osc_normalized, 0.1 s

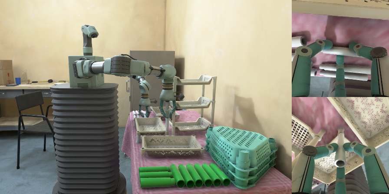R 543 -329 155, 2 -1 -100, -94 -34 -1, 11, tips 0 -13 144, 12 8 144, -11 7 144. L 416 161 17, 0 0 -100, 66 -75 0, 31, tips 0 30 147, 28 -11 147, -9 -6 144. Base. Camera 410 -1449 459, 1 98 -17, 100 -1 1

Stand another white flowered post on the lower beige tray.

[0.000, 0.000, 0.000, 0.000, 0.000, 0.000, 0.49, 0.000, 0.000, 0.000, 0.000, 0.000, 0.000, 0.000, 0.000, 0.000, 0.000, 0.000, 0.000, 0.000, 0.000, 0.000, 0.77, 0.000, 0.000, 0.000, 0.000, 0.000, 0.000, 0.000, 0.000, 0.000, 0.000, 0.000, 0.000]
